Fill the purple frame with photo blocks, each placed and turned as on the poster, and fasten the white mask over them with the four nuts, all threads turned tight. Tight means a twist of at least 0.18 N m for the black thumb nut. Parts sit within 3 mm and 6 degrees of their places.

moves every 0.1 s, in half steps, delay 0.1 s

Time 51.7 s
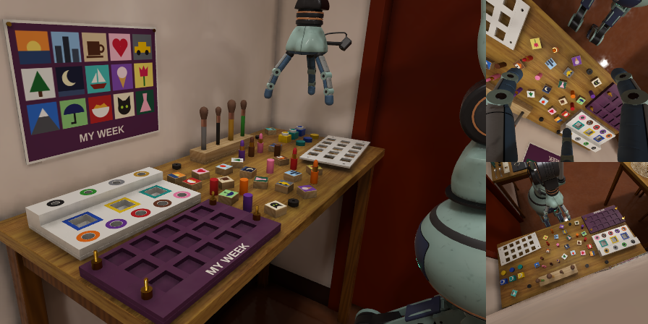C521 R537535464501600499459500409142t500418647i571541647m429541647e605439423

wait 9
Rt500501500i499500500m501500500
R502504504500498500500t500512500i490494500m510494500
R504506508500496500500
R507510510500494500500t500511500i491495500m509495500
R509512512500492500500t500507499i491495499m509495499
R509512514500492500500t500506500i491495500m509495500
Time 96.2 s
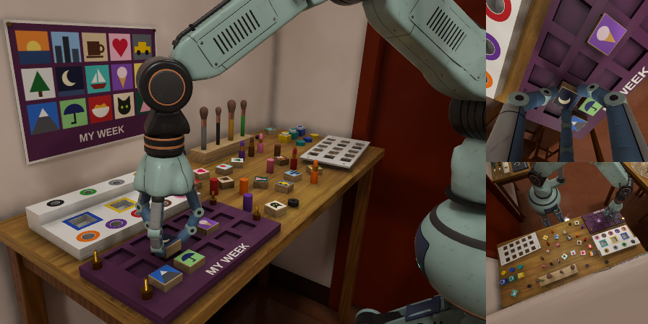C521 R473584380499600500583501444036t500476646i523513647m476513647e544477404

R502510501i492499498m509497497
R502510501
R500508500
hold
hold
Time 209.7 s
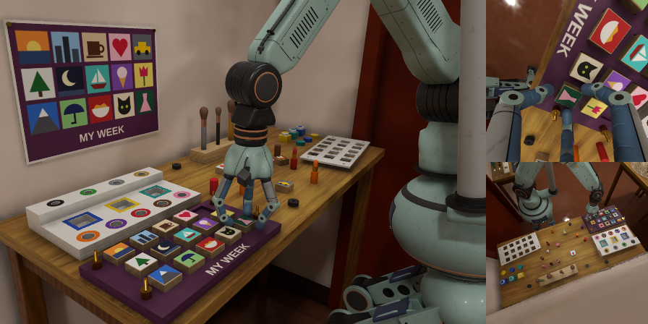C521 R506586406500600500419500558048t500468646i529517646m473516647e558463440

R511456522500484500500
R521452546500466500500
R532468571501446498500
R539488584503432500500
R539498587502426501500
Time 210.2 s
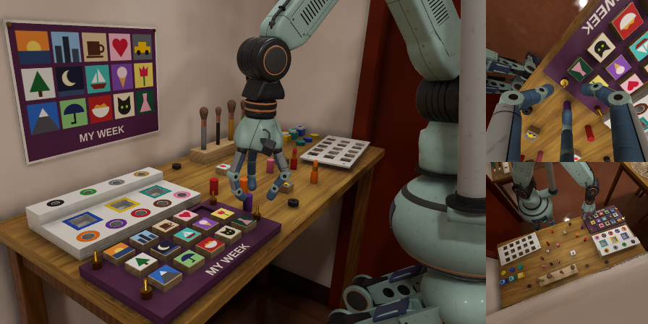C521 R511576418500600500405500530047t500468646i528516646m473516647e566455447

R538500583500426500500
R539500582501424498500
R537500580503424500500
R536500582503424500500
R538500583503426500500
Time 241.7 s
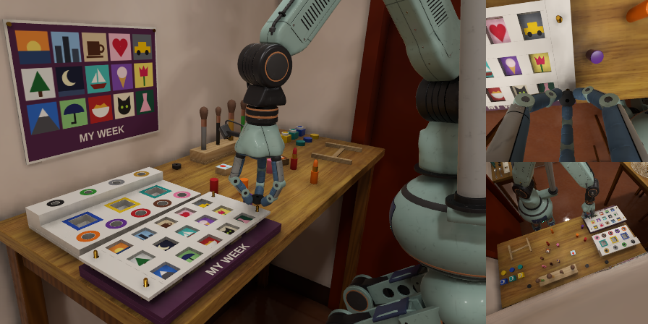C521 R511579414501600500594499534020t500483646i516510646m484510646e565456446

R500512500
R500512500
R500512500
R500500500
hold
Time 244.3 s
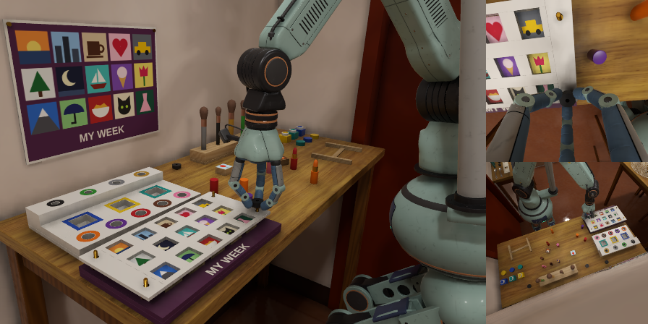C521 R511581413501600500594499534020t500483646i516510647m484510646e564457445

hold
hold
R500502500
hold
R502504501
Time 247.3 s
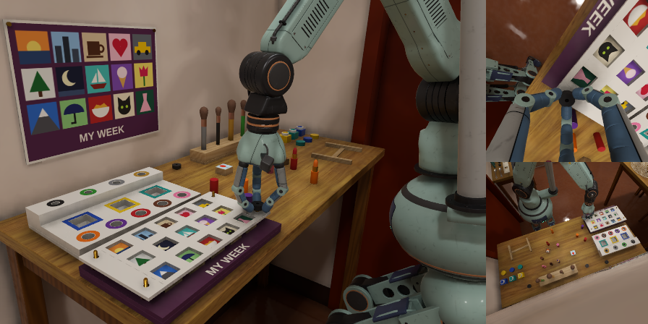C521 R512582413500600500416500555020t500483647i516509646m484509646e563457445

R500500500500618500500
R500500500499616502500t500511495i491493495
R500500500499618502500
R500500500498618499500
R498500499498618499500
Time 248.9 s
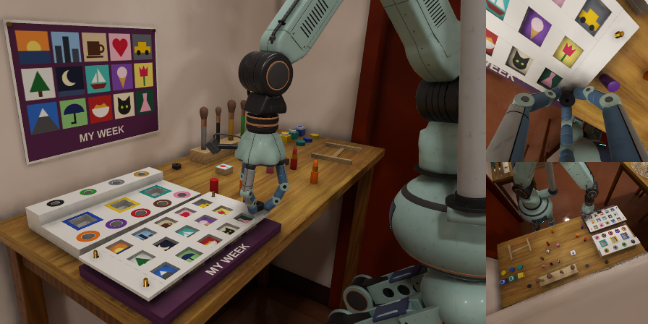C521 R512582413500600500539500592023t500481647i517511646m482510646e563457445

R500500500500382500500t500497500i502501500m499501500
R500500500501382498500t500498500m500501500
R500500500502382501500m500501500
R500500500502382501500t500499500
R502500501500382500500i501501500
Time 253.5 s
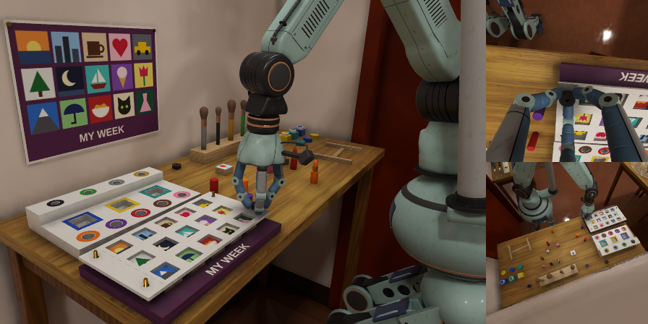C521 R512582413500600501409500458019t500483646i516509646m486511646e563457445

R499500502500618500500m509490494
R499500502500618500500
R499500502499618502500
R499500502497620500500
R499500502498618499500
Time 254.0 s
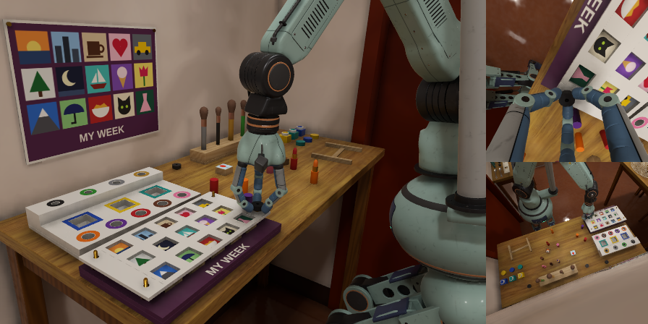C521 R512582413500600501423499563019t500482647i516508646m485510646e563457445

R499500502500618500500
R500500500500618500500i489496495m510490494
R500500500500618500500
R499500502500618500500
R500500500500610500500
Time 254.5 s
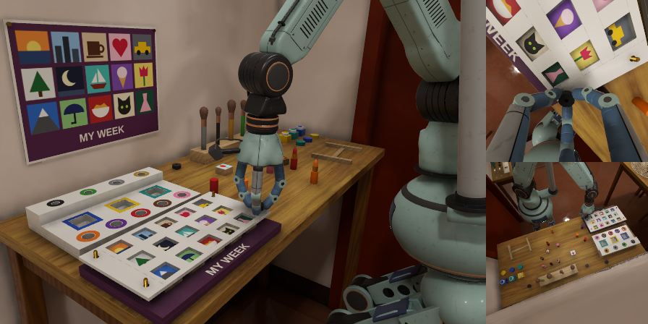C521 R512582414501600500524499597019t500482647i515509645m484509646e563458445

R500500500500568500500
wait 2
R500500500500500500500t500511495i491494495
Rt500508497i493495497m509493496
Rt500503499i498498499m503498499
R500498500500490500500t500499500i501501500m499500500
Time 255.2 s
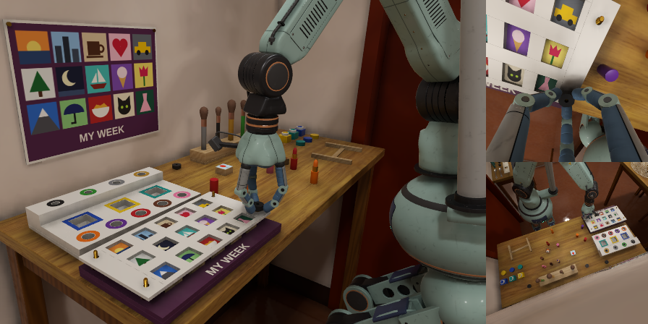C521 R512582414501600500569499572019t500482647i515509646m484509647e563458445

R500498500500448500500t500497500i502502500m497501500
R500500500502404501500t500495500i504502500m496502500
R500500500502386501500
R500500500500382500500i502501500m498502500
R500500500500382500500t500498500i501500500
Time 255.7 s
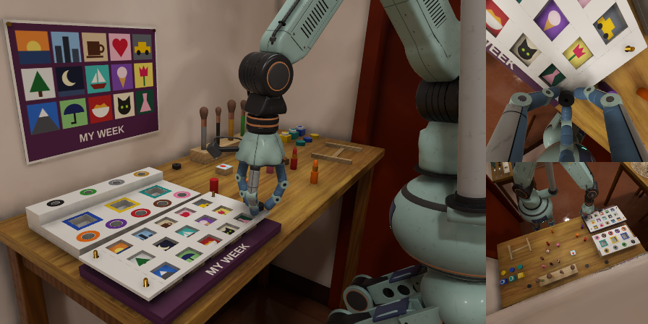C521 R512582414500600501516499599028t500477647i518511646m480511647e563457445

R500500500500384500500i501500500
R500500500502382501500
R500500500502382501500i502501501
R500500500500382500500
R500500500501382498500
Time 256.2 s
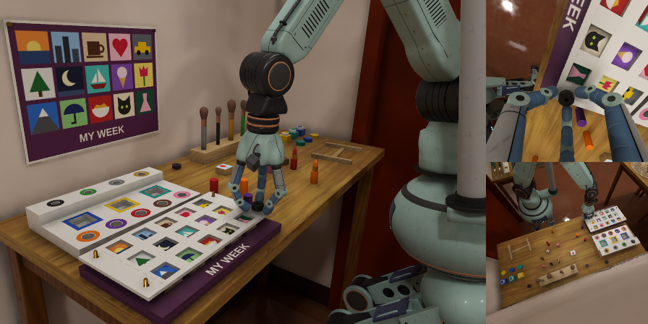C521 R512582413499600501418499557031t500475647i520512646m479512647e564457445

R500500500502382501500
R500500500502384501500
R502500501500384500500
R500500500501382498500
R500500500502380501500
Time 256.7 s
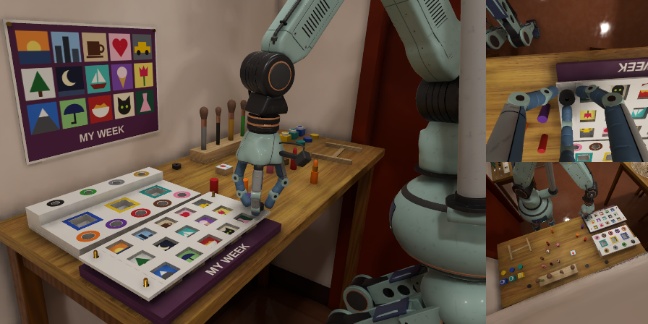C521 R512582414499600500412499452032t500475647i521512647m479512647e564457445

R500500500502382501500
R500500500502382501500
R500500500502382501500
R500500500501382498500
R500500500501382498500
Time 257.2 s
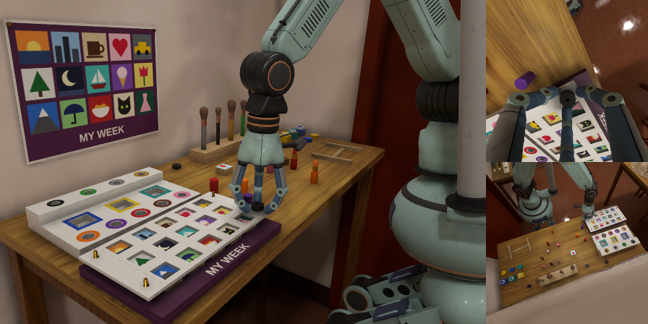C521 R512582414499600499506499400032t500475647i521512647m479512647e564457445

R500500500502382501500
R500500500500382503500
R500500500502382501500
R500500500502382501500
R500500500500382500500
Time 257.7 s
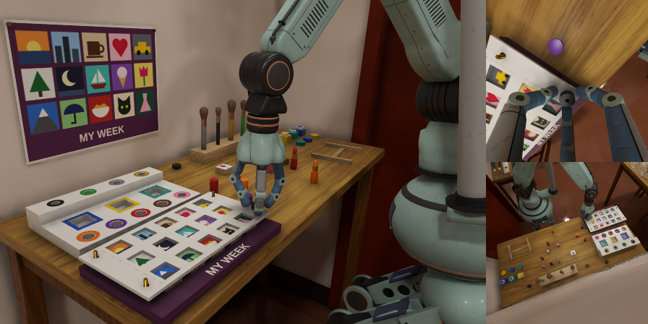C521 R512582414500600500593500462032t500475647i521512647m479512647e563457445

R500500500500390500500
R500500500502432501500
R500500500502476501500
R500500500500496500500
hold
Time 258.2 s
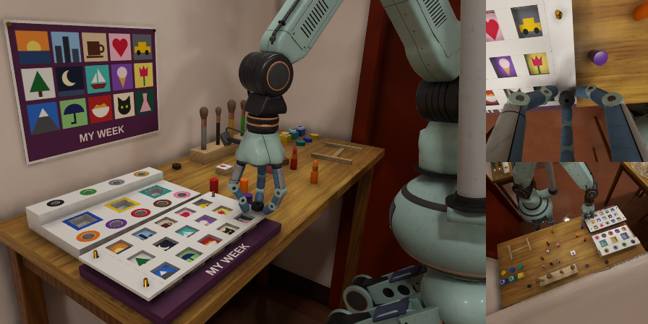C521 R512582414500600500593500536032t500475647i521512647m479512647e563457445

hold
Rt500506500i495497500m505497500
hold
Rt500506500i495497500m505497500
Rt500506500i495497500m505497500
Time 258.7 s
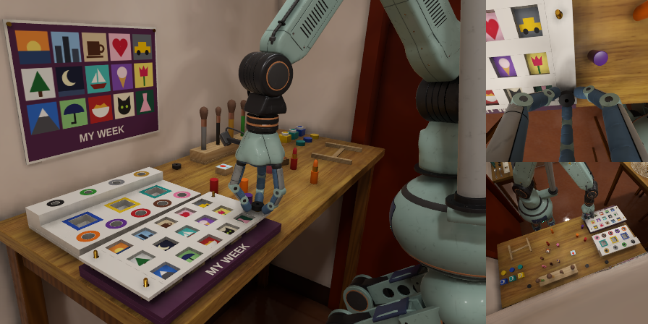C521 R512582414500600500593500536024t500480647i517510647m483510647e563457445

Rt500501499i495497499m501500499
Rt500503498i497498498m504498498
Rt500507497i493496496m509495496
Rt500509497i491495495m511493495
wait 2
R499500502500508500500
R500500500500550500500
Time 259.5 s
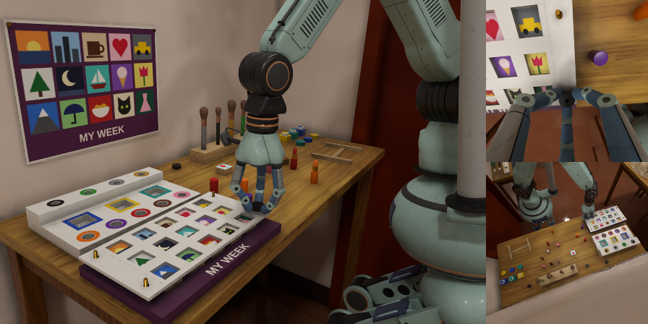C521 R512582414500600500593500536020t500482647i515509647m484509647e563457445

R500500500498594499500
R500500500498612499500t500508496i489495495m511492494
R499500502500616500500t500509495i488495494m512491493
R500500500500618500500t500510495i486494493m513490492
R500500500498618499500
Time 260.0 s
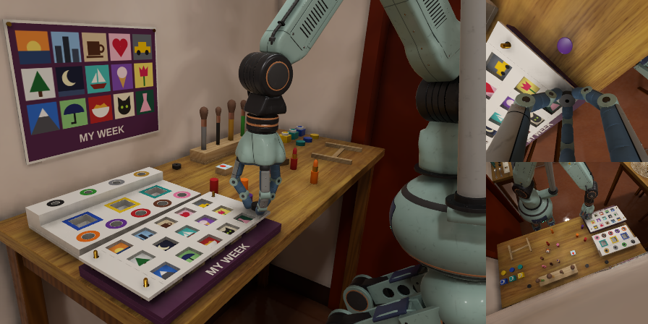C521 R512582414500600500590500456019t500483646i515509647m484510647e563457445

R499500502498618499500m513490493
R499498502500618500500
R500498500500618500500
R497500500498618499500
R497500500498620499500
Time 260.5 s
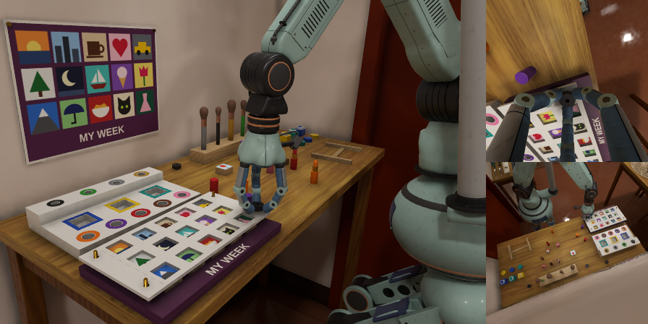C521 R512582414500600500500500400019t500483646i515508647m485510647e564457445

R499500502500620500500
R499500502500618500500i485496493m511489493
R499500502498618499500
R499500502497618500500
R497500503500618500500
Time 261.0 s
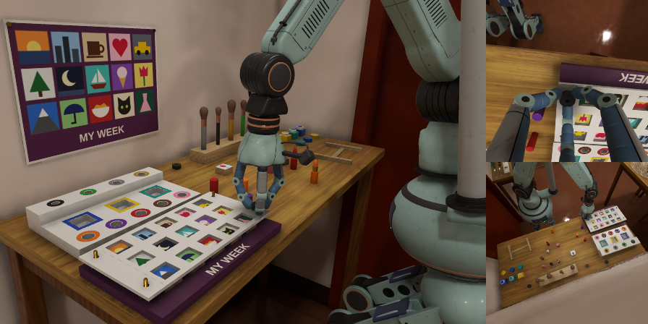C521 R512582413500600500410500457019t500483646i516508647m485510647e563457445

R497500503500616500500
R499500502500618500500
R500500503498618499500
R500500503498618499500
R500500503500618500500
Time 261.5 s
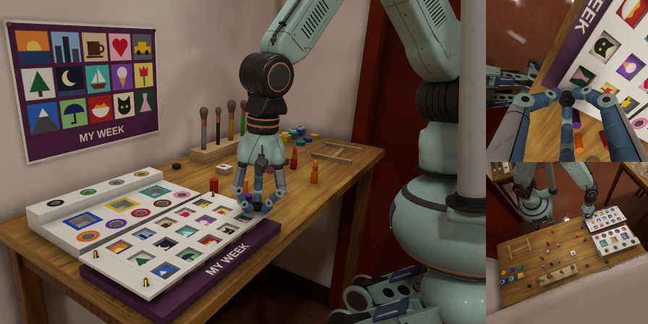C521 R512583413500600500422500562019t500482646i516508647m485509647e563457445

R500500503500618500500
R500500503500618500500
R500500503500618500500
R502500501498620499500
R502500501498610499500
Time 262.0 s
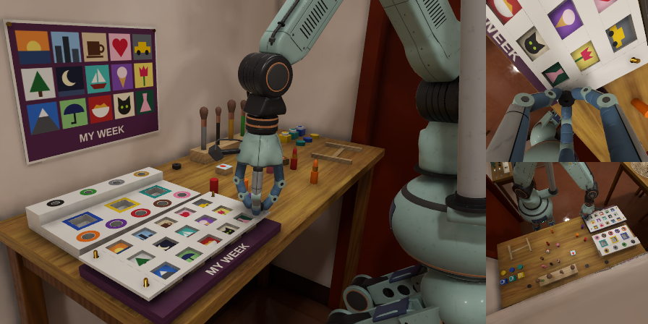C521 R512583414500600501522499598019t500482647i515508646m484508647e563458445

R502500501500568500500
R500500500502524501500
hold
Rt500509496i488498495m511492494
Rt500506498i492499497m507495496
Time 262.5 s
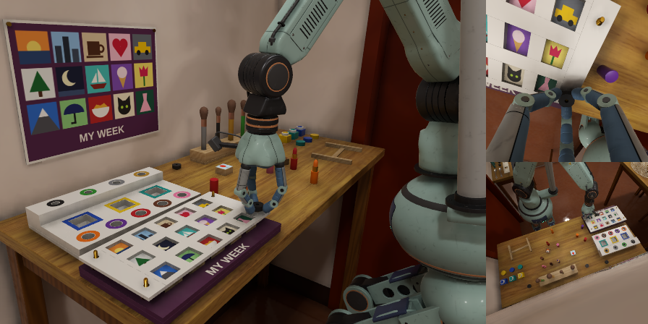C521 R512583414500600500569499572019t500482647i514508646m484508647e563458445

R500498500500498500500t500502499i497500499m503498499
R502498501500490500500t500499500i501500500m499500500
R502498501500448500500t500497500i503501500m498501500
R500498500500406500500t500495500i504502500m496503500
R500500500500386500500t500495499i505503499m496504499
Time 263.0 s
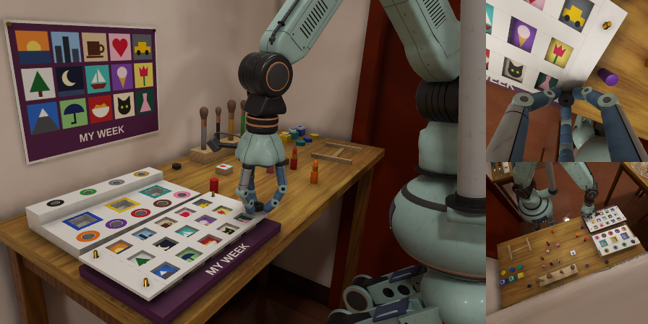C521 R512582414500600500555500583023t500479647i516509647m482509647e563457445

R500500500502382501500t500497500i504502500
R500500500502382501500t500499500m499501500
R501500498500382500500
R500500500500384500500
R500500500502382501500
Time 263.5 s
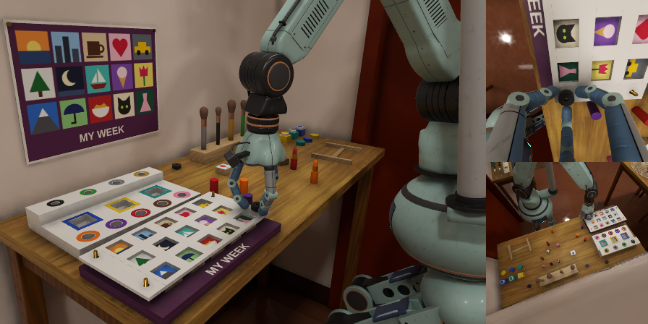C521 R512582414500600500450500587032t500475647i520512646m478512647e563457445

R500500500502382501500
R500500500501382498500
R500500500501382498500
R500500500502382501500
R500500500502382501500
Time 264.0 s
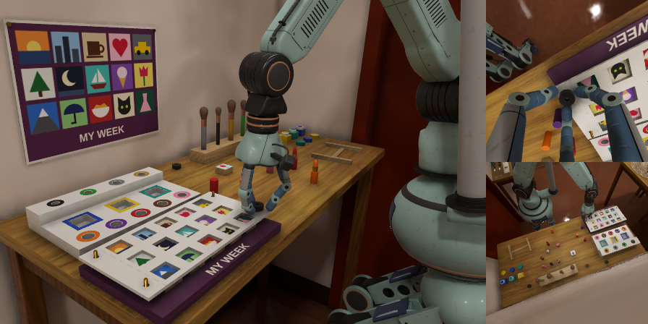C521 R512582414500600500400500493032t500476647i520512646m479512647e563457445

R500500500500382500500
R500500500500384500500
R500500500502384501500
R500500500502382501500
R500500500502382501500
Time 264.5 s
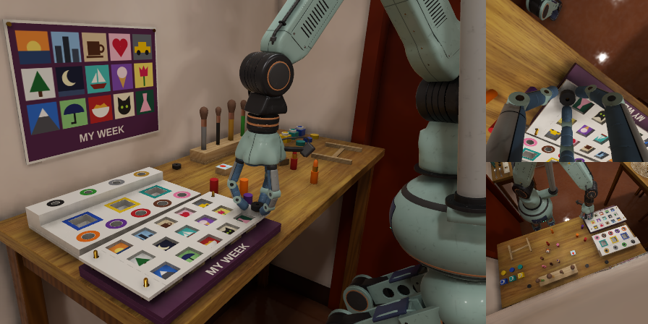C521 R512582414499600499463499407032t500476647i520512646m479512647e564457445

R500500500502380501500
R500500500503382500500
R500500500503384500500
R500500500500384500500
R500500500500382500500
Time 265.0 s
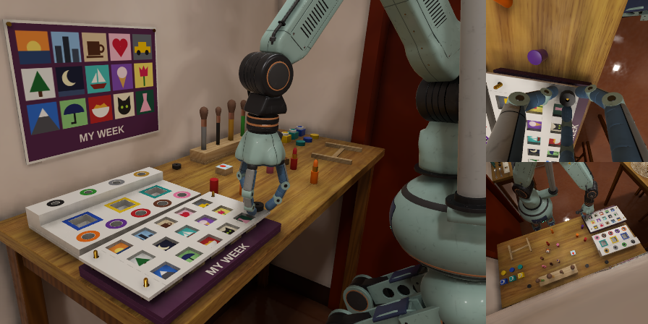C521 R512582414500600500567500426032t500476647i520512646m479512647e563457445

R500500500502380501500
R500500500502380501500
R500500500500390500500
R500500500500432500500
hold
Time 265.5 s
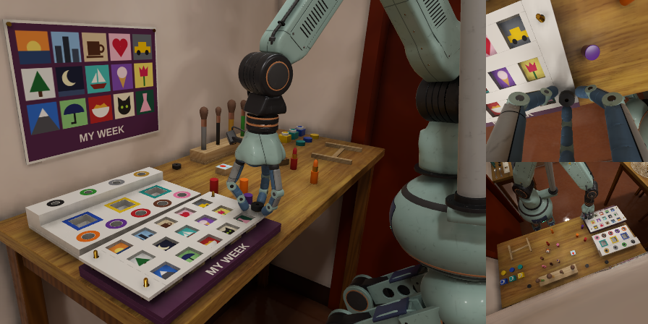C521 R512582414501600500596499527032t500476647i520512646m479512647e563457445

hold
hold
R500500500500500500500t500505500i496498500m505497500
R499500502
Rt500505500i496498500m505497500
Rt500505500i496498500
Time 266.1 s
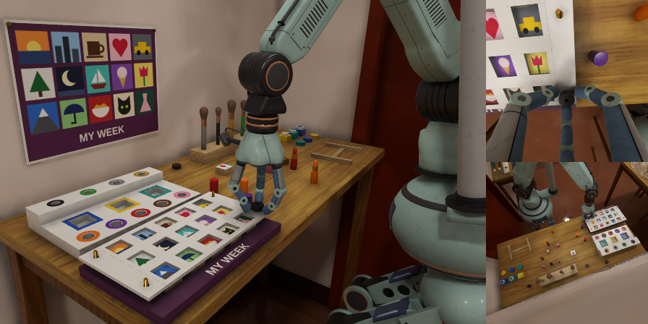C521 R512582414501600500593499537026t500479647i518511647m481510647e563457445

Rt500505500i496498500m501500499
Rt500500499i496497500
Rt500503499i498499499m505497498
Rt500506497i494496497m510494496
Rt500509496i492495495m512493495
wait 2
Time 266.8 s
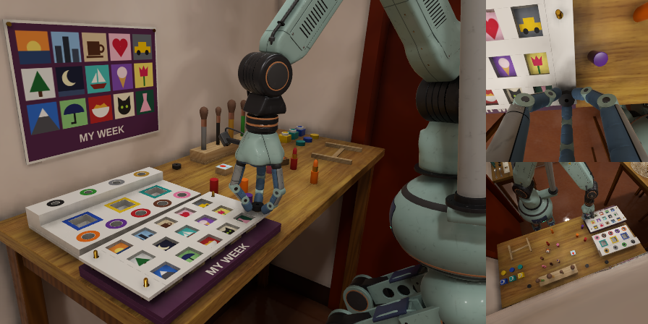C521 R512582414501600500593499537020t500482646i515509646m483510647e563457445

Rt500508497
R500498500500526500500
R500498500500574500500
R500500500500608500500
R499500502498616499500i491495496m510492495
R499500502498616499500t500509496i489494494m511491494
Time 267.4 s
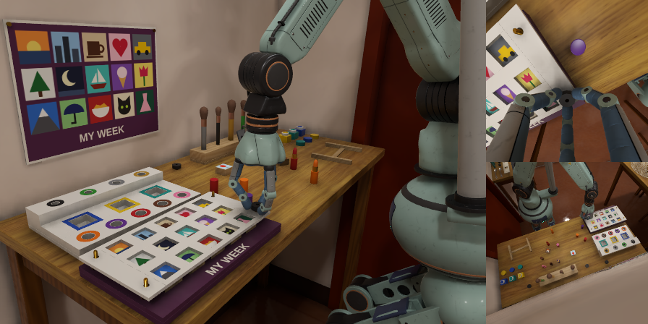C521 R512582414500600500598500478020t500482647i515509646m484510647e563457445

R500500500500618500500t500510496i488494494m512490494
R500500500500620500500i487493493m513490493
R500500500500618500500
R499500502498618499500
R499500502498618499500
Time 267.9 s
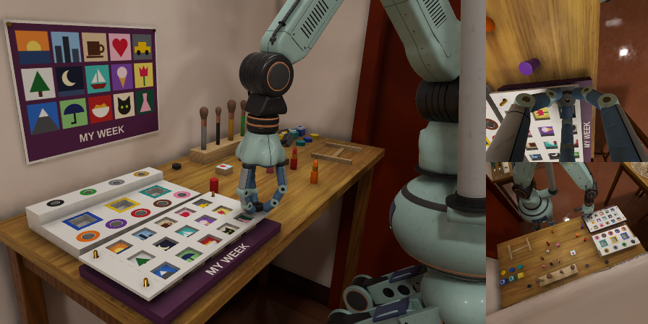C521 R512582414500600500523500403019t500483647i515509646m484510647e563457445

R499500502500618500500
R500500500500618500500
R500500500498618499500
R499500502498618499500
R499500502500618500500i485495493m511491494
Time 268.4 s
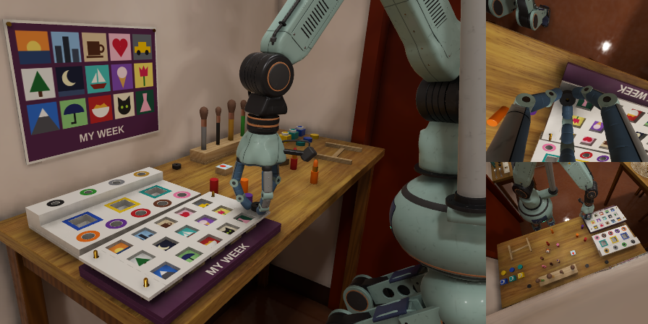C521 R512582414500600500422500437019t500483647i516508646m485510647e563457445

R499500502500618500500
R499500502499618502500
R499500502499618502500
R499500502498618499500
R499500502498616499500
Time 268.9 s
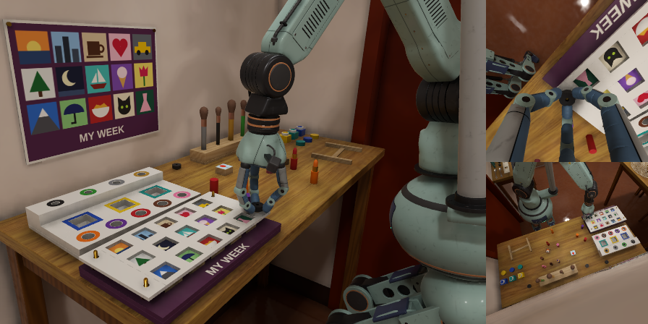C521 R512582414500600500410499543019t500482647i516508646m485509647e563457445

R499500502500618500500
R499500502500618500500
R499500502500620500500
R499500502500618500500
R500500503500618500500
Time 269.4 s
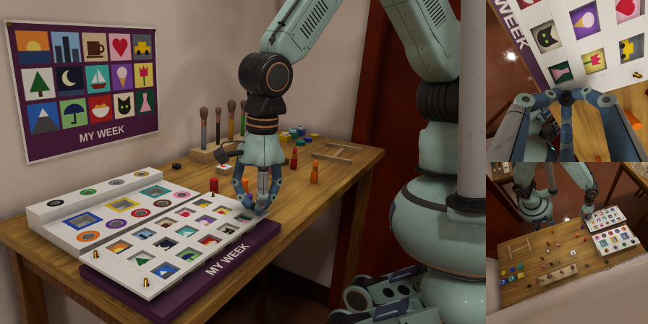C521 R512582414500600501500499600019t500482647i515508646m484508647e563458445

R500500503497618500500
R499500502499590502500
R499500502500542500500
hold
R502500501500502500500
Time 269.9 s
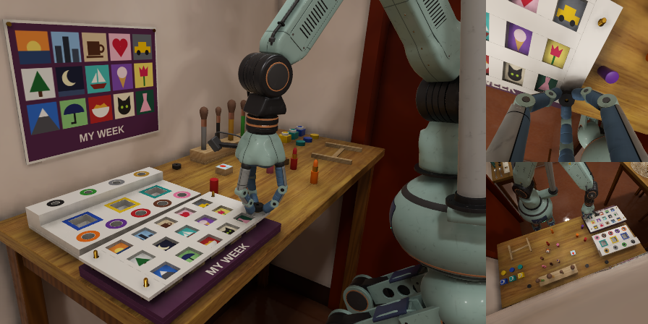C521 R512583414500600500568500573020t500482647i514509646m483508647e563457445

hold
hold
R499500502501498498500t500506498i494497497m507496497
R499498502501490498500t500501500i499500500m501500500
R500498500500448500500t500498500i502501500m498501500
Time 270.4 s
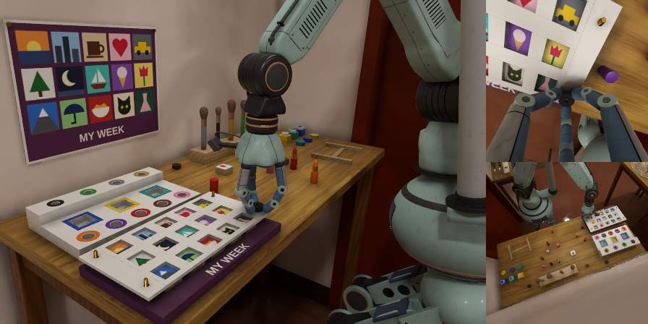C521 R512582414501600500567499574020t500482647i514509646m482509647e563458445

R500500500502404501500t500496500i504502500m497502500
R502500501502388501500t500494499i506503499m496504499
R500500500500384500500t500494499i506502500m497503499
R500500500500382500500t500497499i504501500m499502499
R500500500500384500500
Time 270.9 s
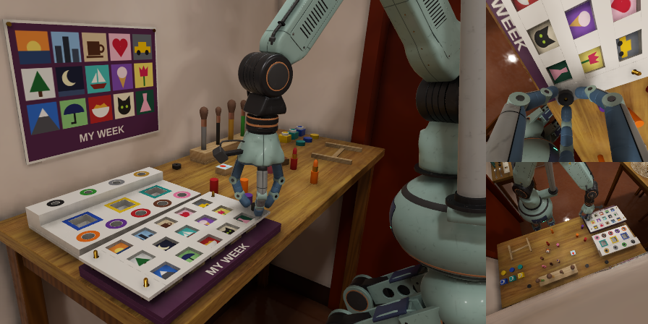C521 R512582414500600501481500598033t500475647i520512646m478512647e563457445

R500500500502384501500t500501500
R500500500502384501500
R500500500500382500500
R500500500500382500500
R500500500502382501500
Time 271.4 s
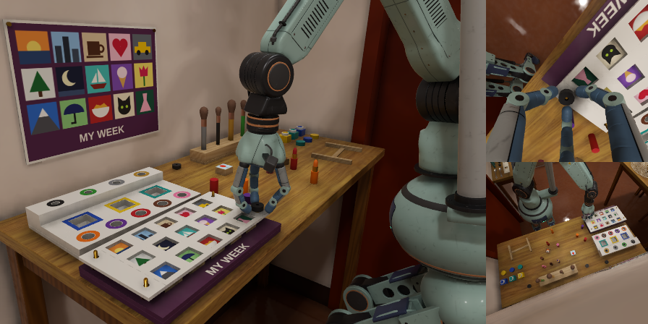C521 R512582414499600500404499527033t500475647i521512646m479512646e563457445

R500500500503382500500
R500500500501382498500
R500500500500384500500
R500500500502384501500
R500500500502384501500
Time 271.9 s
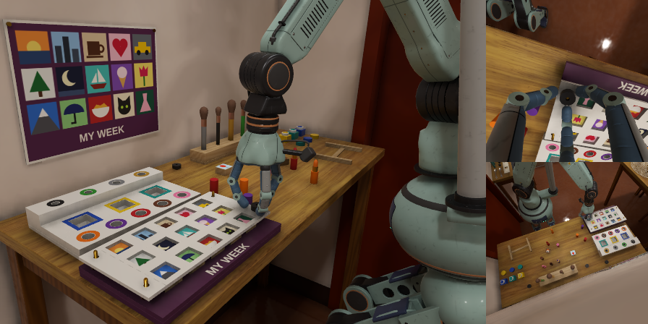C521 R512582414499600500434499425033t500475647i521512646m479512646e563457445

R500500500500382500500
R500500500500382500500
R500500500502382501500
R500500500502382501500
R500500500502382501500
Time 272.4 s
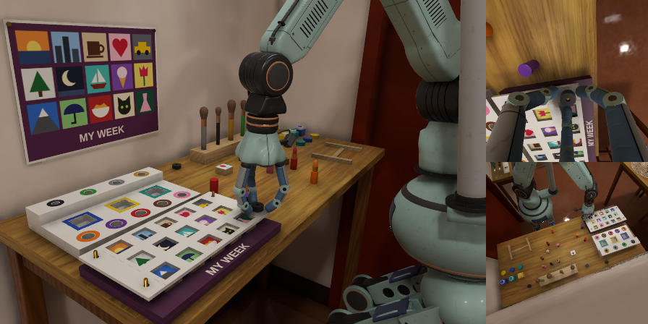C521 R512582414500600499539499408033t500475647i521512646m479512646e563457445

R500500500502382501500
R500500500502382501500
R500500500502384501500
R500500500502384501500
R500500500500392500500
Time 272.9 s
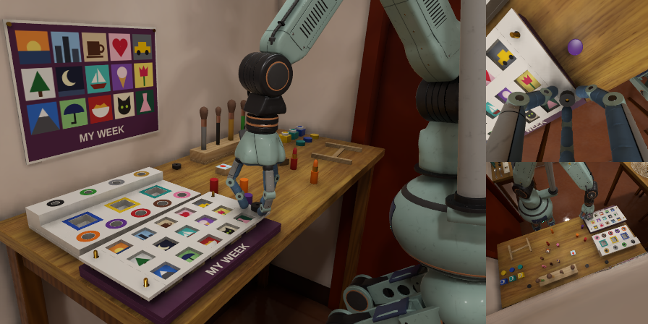C521 R512582414500600500600500495033t500475647i521512646m479512646e563457445

R500500500500434500500
R500500500500476500500
hold
hold
Rt500505500i496498500m504498500
hold
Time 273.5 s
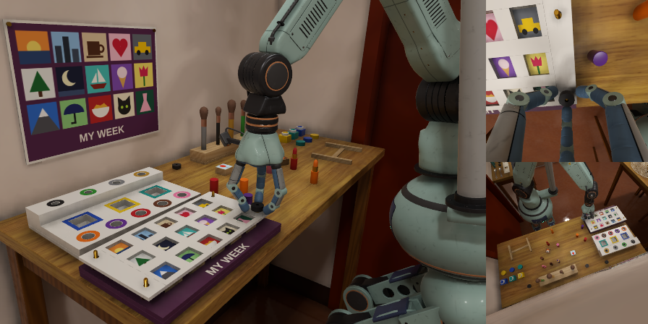C521 R512582414501600500594500535033t500476647i521512646m479512646e563457445

Rt500505500
R500498500t500505500i496498500m504498500
Rt500505500i496498500m504498500
Rt500501500m500500501
Rt500504498i496498498m505497498
Rt500512494i486492492m515491492
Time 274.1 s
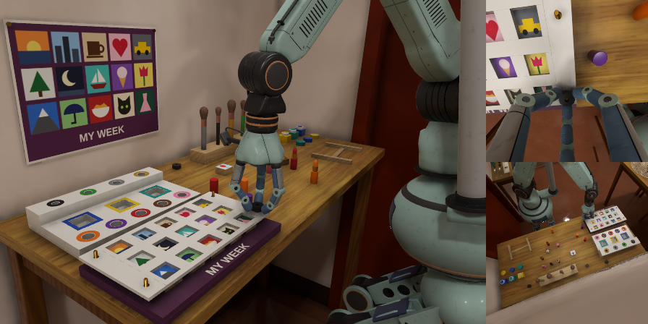C521 R512582414501600499594500535020t500482647i516509646m483510647e563457445

Rt500519490i478487486m524486485
Rt500516492i482490489m519489488
Ri483491490m518489489
hold
R500500500500506500500
R500500500500544500500i482491490m518488489
R500498500500586500500
R500498500500604500500i481491489m519487488
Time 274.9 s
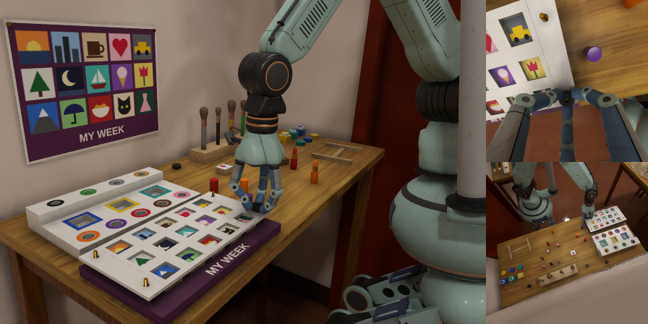C521 R512582414500600500599500512019t500483646i515508646m484510646e563457445

R500500500500606500500t500518491i479489487m521486486
R500500500498590499500t500519490i476488485m523484484
R500498500498574499500t500520489i475487484m525484483
R499498502500568500500
R498498499500566500500
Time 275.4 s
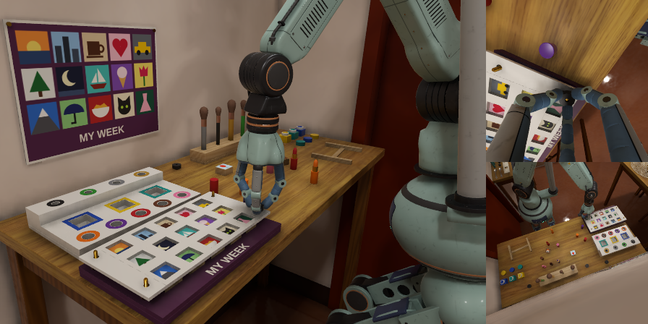C521 R512582414500600499574499433018t500484646i515508646m484510646e563457445

R498498499500564500500m524483482
R497498500500566500500
R497498500498566499500
R497498500498566499500i474489483
R497498500500566500500
